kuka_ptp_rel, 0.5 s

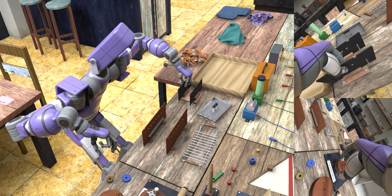R joints 112 104 -53 121 106 -64 -24, 421 -380 243, 28 -16 -95, 75 65 11, 42, tips 15 18 125, 24 75 126, 6 75 125, -10 40 66. L joints 122 105 -90 124 76 -54 24, 420 423 88, 0 0 -100, -100 -1 0, 0, tips 15 -37 124, 24 -50 125, 8 -50 125, -10 -36 63. Torso joints 322. Base. Camera 1078 -996 1153, -45 66 -60, 85 51 -8

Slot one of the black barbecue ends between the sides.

R: PTP_REL {A1 -0.07, A2 0.02, A3 -0.11, A4 0.05, A5 -0.06, A6 0.13, A7 0.00}
R: GRIP(42.0)
L: PTP_REL {A1 4.49, A2 -0.30, A3 2.96, A4 -0.30, A5 3.98, A6 -6.61, A7 -1.69}
